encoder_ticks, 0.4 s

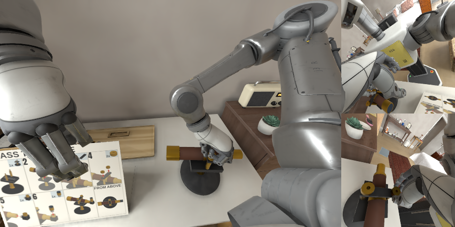R joints 112 66 -108 138 -56 90 37, 280 -237 228, 0 -1 -100, -74 -67 0, 20, tips 16 32 134, 26 70 135, 6 66 134, -11 44 66. L joints 96 58 -40 127 160 -89 -53, 305 97 403, 0 0 -100, 94 35 0, 59, tips 12 -14 134, 26 -89 135, 7 -89 135, -11 -44 72. Torso joints 636. Base. Head -21 39. Camera 135 -29 586, 72 -28 -63, -36 -93 0
3322,2798,818,3614,1415,3078,2470,20,16,32,134,26,70,135,6,66,134,-11,44,66,3138,2712,1595,3496,3868,1038,1439,59,12,-14,134,26,-89,135,7,-89,135,-11,-44,72,636,0,0,2048,1810,2491

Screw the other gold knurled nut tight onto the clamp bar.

3308,2985,728,3574,1539,2927,2757,4,18,56,126,24,58,132,6,58,132,-11,45,62,3139,2712,1595,3496,3868,1039,1441,59,12,-13,134,26,-89,135,7,-89,136,-10,-43,71,636,0,0,2048,1810,2491
